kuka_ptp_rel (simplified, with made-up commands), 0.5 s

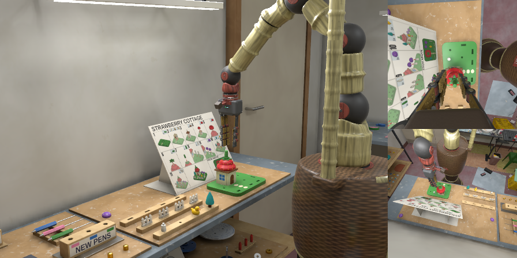R joints -9 5 35 99 0 40 87, 527 78 196, 1 0 -100, -98 -21 -1, 32. Torso joints 260. Base. Camera -771 1320 645, 76 -61 -21, -63 -78 -1

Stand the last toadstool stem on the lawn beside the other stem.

PTP_REL {A1 -13.10, A2 -4.08, A3 0.28, A4 4.02, A5 0.00, A6 -0.16, A7 13.11}
